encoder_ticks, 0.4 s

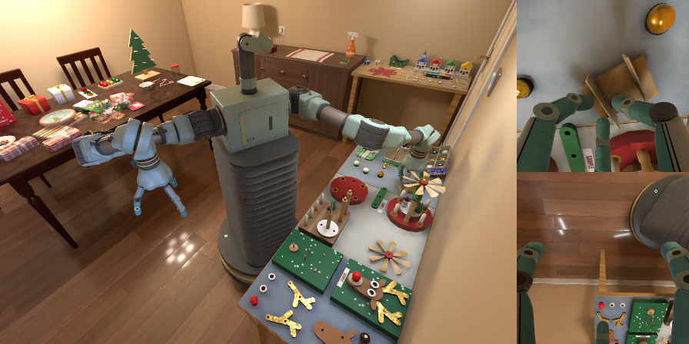R joints 137 83 -107 124 -125 145 77, 304 -418 284, 0 0 -100, 0 100 0, 142, tips 0 -82 147, 71 41 147, -71 41 147. L joints 91 6 108 85 62 86 -64, 429 551 43, 0 0 -100, 61 79 0, 26, tips 0 21 146, 18 -10 147, -18 -10 146. Torso joints 298. Base. Camera 936 -360 849, -71 29 -64, 42 90 -6
3607,2989,831,3454,621,3693,2921,142,0,-82,147,71,41,147,-71,41,147,3089,2119,3271,3018,2753,3027,1323,26,0,21,146,18,-10,147,-18,-10,146,298,0,0,2048

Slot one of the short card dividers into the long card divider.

3607,2989,831,3454,621,3693,2921,142,0,-82,147,71,41,147,-71,41,147,3080,2121,3274,3014,2762,3023,1325,26,0,21,146,18,-10,147,-18,-10,146,298,0,0,2048
